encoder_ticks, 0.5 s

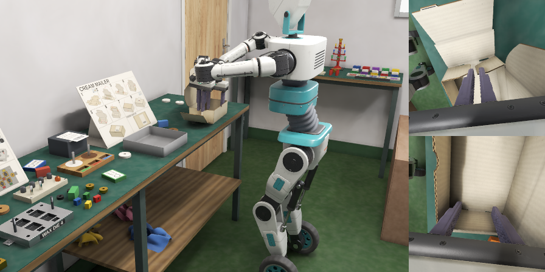R joints 96 15 -116 81 -87 69 -32, 518 -89 27, 8 -8 -99, 99 12 7, 70. L joints 81 31 -87 94 80 -81 -26, 505 97 74, 11 -11 -99, 99 3 10, 12. Torso joints 371. Base. Camera -543 1942 696, 46 -82 -34, -87 -49 1
3136,2223,730,2970,1062,2833,1685,70,2972,2398,1063,3112,2958,1128,1754,12,371,0,0,2048

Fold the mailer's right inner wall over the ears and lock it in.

3132,2209,722,2966,1045,2834,1701,70,2962,2393,1054,3099,2957,1129,1750,13,371,0,0,2048
